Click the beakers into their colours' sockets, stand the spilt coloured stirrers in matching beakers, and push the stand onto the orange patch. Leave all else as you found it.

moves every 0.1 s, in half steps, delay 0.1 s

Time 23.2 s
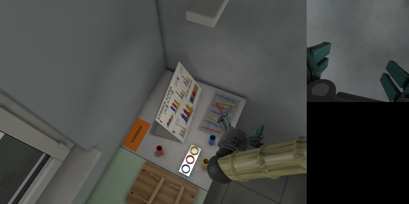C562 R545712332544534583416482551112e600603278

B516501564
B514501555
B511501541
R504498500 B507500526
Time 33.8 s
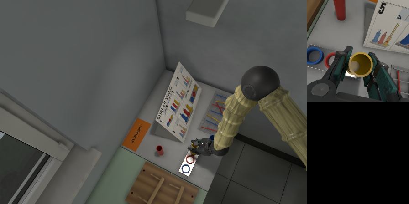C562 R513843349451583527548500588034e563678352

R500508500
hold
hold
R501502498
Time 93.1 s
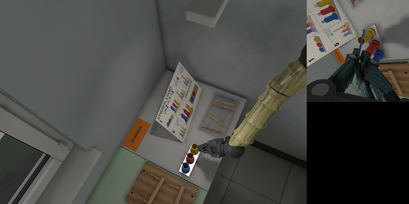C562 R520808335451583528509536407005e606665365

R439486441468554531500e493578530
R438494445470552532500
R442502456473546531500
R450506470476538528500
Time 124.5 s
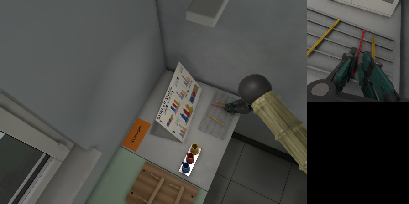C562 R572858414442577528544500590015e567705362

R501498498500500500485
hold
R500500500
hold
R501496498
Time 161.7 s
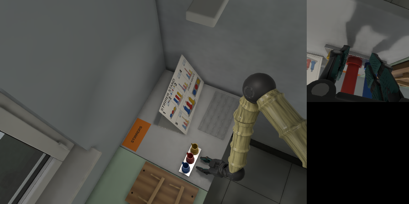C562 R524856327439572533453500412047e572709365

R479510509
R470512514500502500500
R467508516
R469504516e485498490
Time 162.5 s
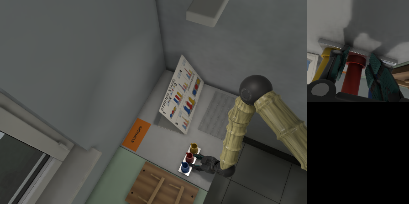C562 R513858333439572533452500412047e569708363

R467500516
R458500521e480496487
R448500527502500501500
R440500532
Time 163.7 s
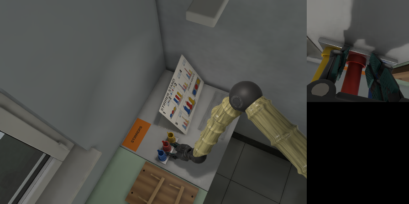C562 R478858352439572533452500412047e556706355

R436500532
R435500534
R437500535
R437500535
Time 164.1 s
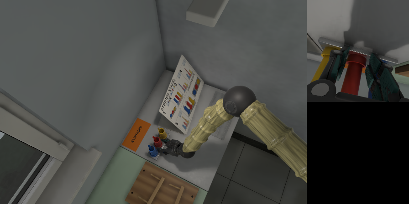C562 R466858358439572533452500412047e552707352

R438500533e471514478
R438500533
R438500533
R437500535
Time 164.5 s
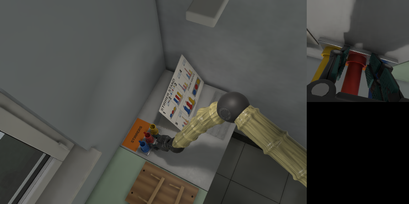C562 R451858366439572533452500412047e545711347

R439500534
R441500530
R451500524e470516475
R460500520502500501500e474514477
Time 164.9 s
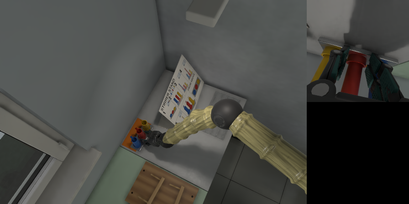C562 R439858373439572533452500412047e539716341

R467500516e482520484
R468500517
R476500512
R482500509
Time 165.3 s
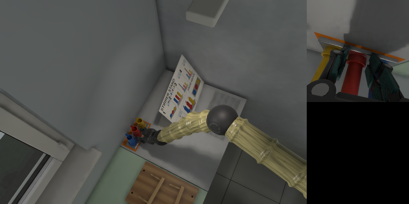C562 R433858376439572533452500412047e537718339

hold
R497500501
R509500496
R520498488
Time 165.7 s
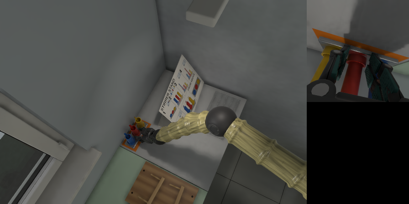C562 R433858376439572533452500412047e536719338

R536496478
R548492473
R543494478
R528498485
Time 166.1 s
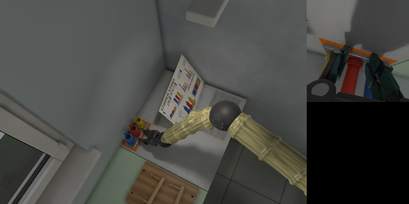C562 R440857372439571534452500412047e540715342

R513500493
hold
hold
hold
hold
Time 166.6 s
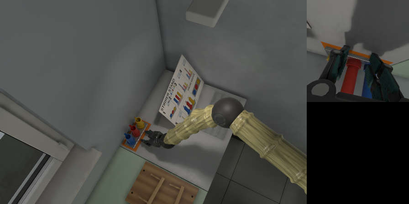C562 R443857371439572534452500412047e542713344

hold
hold
R500500500
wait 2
R509494496504504500493
R521488495510512503500e482476479
R534480491518524505500e467472464
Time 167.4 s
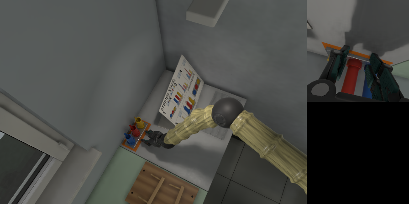C562 R444857371439571535451501413047e541713343

R548474491524538506500e454470449
R556468493529550506500e444476435
R563466497532558503500
R565468496535564498500
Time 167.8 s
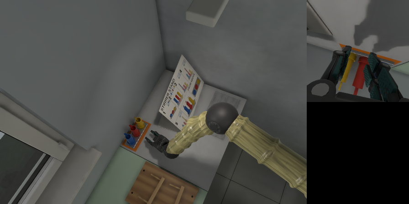C562 R455851369451560564427512433040e531706331

R563466497537566494500
R563470497535566489500
R563470497532566483500
R564472498529566479500
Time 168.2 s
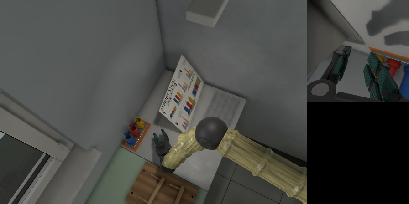C562 R469844369491542590407529477040e522711320

R563472501526564475500
R559480504520558474500
R552484509513548475500
R542494524508530481500
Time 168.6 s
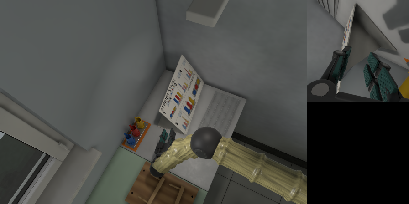C562 R481839369536525590413545522040e520721317

R532504537
R526508545501504498500
R522508543
R520508535
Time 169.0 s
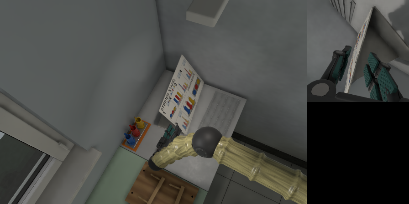C562 R487839376545521587419550530040e522723320

R514508525e505504507
R507504513
hold
hold
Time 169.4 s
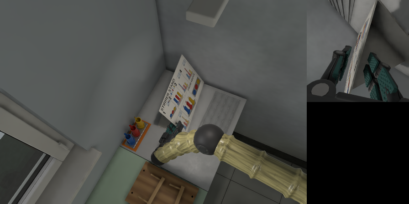C562 R490841382546521587419550531040e524725322

R500498500
hold
hold
R499500497501500498460
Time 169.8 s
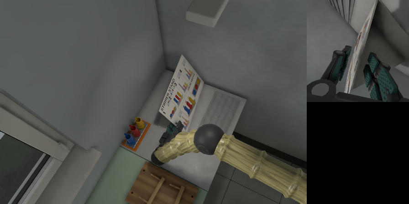C562 R490841382545521587419550531040e524724323

hold
R500500500500500500500
hold
hold
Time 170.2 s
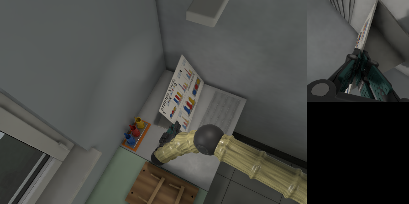C562 R490841382546521587419550531003e524725322

hold
R498498495
R497498489
R493498478
R487500464
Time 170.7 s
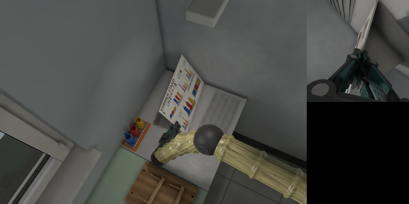C562 R490841381546521587419550531003e523725321

R483498455
R483500455
R485500463
R490500472
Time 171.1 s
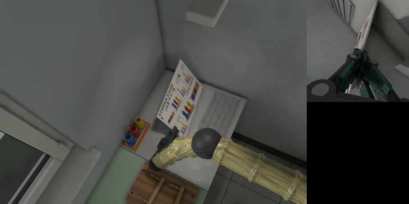C562 R487841373546521587419550531003e521725318

R494500486
R498500495
hold
hold
R500500500500500500540
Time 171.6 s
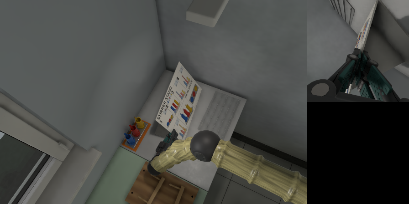C562 R485841369546521587419550531003e520725316

R500500500500500500540
R500498500500500500540
R500498500500500500540
R500498500501500503532
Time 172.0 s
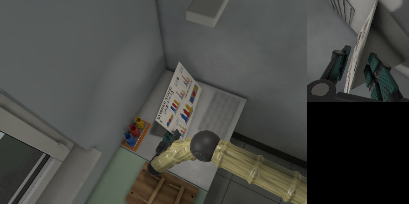C562 R485841369546521587419550530051e520725317

hold
R501500498500500500500
R501500498
R497498496
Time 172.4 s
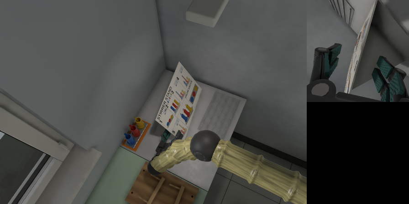C562 R485841369545521587419550531080e520725317

R496496491
R489494478
R483490464
R476484451
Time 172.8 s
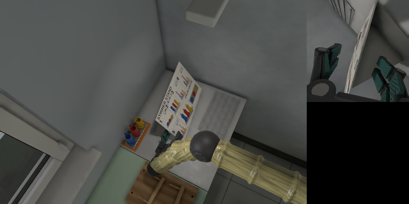C562 R484840367545521587419550531080e519724316

R470476441
R469470443
R477466454
R486470470
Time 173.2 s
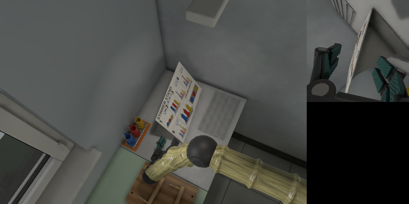C562 R478836356545521587419550530080e516721310

R492476485
R498486495
hold
R500498500
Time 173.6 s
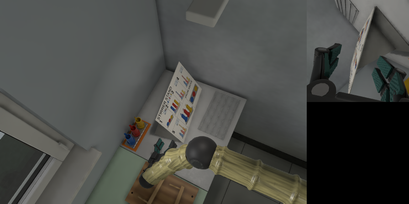C562 R476831352545521587419550530080e515717308

hold
hold
hold
hold
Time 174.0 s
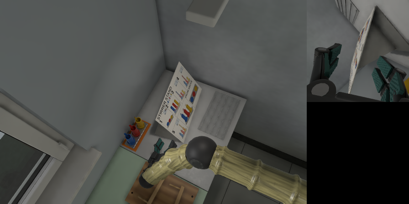C562 R476831352545521587419550530080e515717308

hold
hold
hold
hold
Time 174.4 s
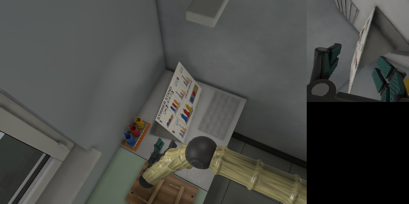C562 R476831352545521587419550530080e515717308

done
